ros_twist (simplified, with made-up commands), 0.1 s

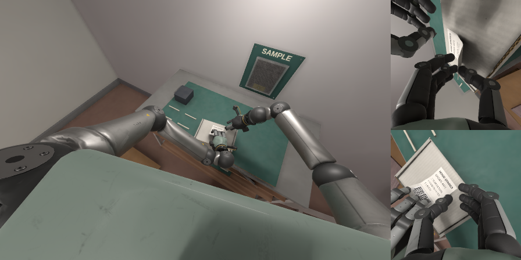R 581 -62 145, 18 42 -89, 76 -63 -14, 12, tips 0 -16 145, 23 14 147, 0 14 146, -23 15 147. L 503 5 134, 77 27 -57, -62 12 -78, 0, tips 0 13 140, 23 -11 147, 0 -2 144, -23 -11 147. Base. Head 16 60. Camera 120 17 826, 48 14 -86, 28 -96 0

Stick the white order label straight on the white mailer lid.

right_twist: {linear: {x: 0.014, y: 0.067, z: -0.019}, angular: {x: -0.67, y: 0.16, z: 0.04}}
right_gripper: {position: 0.012}
right_thumb: {thumb_x: 0.000, thumb_y: 0.000, thumb_z: 0.000}
right_index: {index_x: 0.000, index_y: 0.000, index_z: 0.000}
right_middle: {middle_x: 0.000, middle_y: 0.000, middle_z: 0.000}
right_ring: {ring_x: 0.000, ring_y: 0.000, ring_z: 0.000}
left_twist: {linear: {x: -0.010, y: 0.003, z: -0.052}, angular: {x: 0.01, y: 0.08, z: 0.00}}
left_gripper: {position: 0.000}
left_thumb: {thumb_x: 0.000, thumb_y: 0.000, thumb_z: 0.000}
left_index: {index_x: 0.000, index_y: 0.000, index_z: 0.000}
left_middle: {middle_x: 0.000, middle_y: 0.000, middle_z: 0.000}
left_ring: {ring_x: 0.000, ring_y: 0.000, ring_z: 0.000}
cmd_vel: {linear: {x: 0.000, y: 0.000}, angular: {z: 0.00}}
head: {pan: 0.00, tilt: 0.00}
